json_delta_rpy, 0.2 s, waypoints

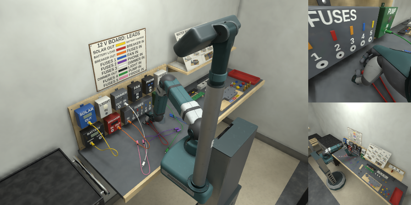R 662 -202 850, 54 32 -78, 44 -89 -6, 14, tips 17 27 106, 17 68 107, 6 43 74. Base. Camera -320 700 1951, 57 -59 -57, -72 -69 0

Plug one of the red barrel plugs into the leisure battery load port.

{"arm": {"position": {"x": -11.9, "y": 0.9, "z": -7.9}, "rotation": {"roll": 0.0, "pitch": -0.1, "yaw": 0.0}, "grip": 0.14, "thumb": {"thumb_x": -0.1, "thumb_y": 0.0, "thumb_z": 0.0}, "index": {"index_x": -0.2, "index_y": 0.0, "index_z": -0.1}, "middle": {"middle_x": 0.0, "middle_y": 0.0, "middle_z": 0.1}}}
